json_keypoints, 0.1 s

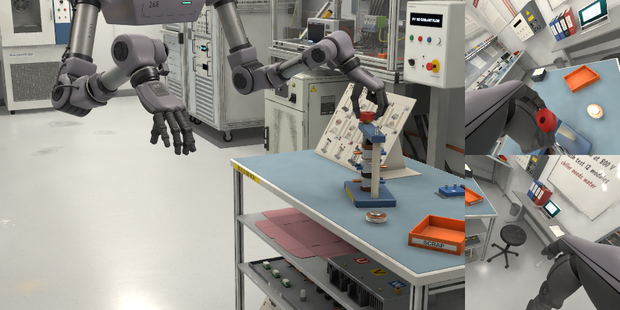R 503 -367 313, 0 0 -100, 100 0 0, 96, tips 15 -12 123, 26 105 124, 5 106 125, -16 106 122, -40 102 103. L 538 341 275, 0 0 -100, -93 -36 0, 34, tips 15 -19 124, 22 -69 125, 5 -68 125, -12 -43 56, -28 -40 51. Base. Camera 1616 -1283 657, -69 68 -25, 71 71 -1
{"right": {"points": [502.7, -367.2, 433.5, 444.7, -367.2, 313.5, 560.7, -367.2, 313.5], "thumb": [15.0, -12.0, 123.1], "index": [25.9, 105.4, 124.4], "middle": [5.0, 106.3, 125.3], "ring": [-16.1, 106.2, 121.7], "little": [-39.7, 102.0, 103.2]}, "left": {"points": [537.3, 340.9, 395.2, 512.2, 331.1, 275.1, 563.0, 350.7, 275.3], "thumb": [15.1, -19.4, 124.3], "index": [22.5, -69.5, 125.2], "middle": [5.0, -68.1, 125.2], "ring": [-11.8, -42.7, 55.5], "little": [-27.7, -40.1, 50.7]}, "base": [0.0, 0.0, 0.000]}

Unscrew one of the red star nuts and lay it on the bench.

{"right": {"points": [502.4, -367.3, 433.4, 444.4, -367.4, 313.4, 560.4, -367.4, 313.4]}, "left": {"points": [512.7, 314.9, 380.8, 493.7, 310.9, 260.8, 532.2, 318.9, 260.9], "thumb": [16.1, -37.9, 119.8], "index": [21.5, -60.0, 123.2], "middle": [5.0, -60.6, 123.2], "ring": [-11.6, -42.5, 55.8], "little": [-27.3, -39.4, 51.3]}, "base": [0.0, -0.1, 0.000]}
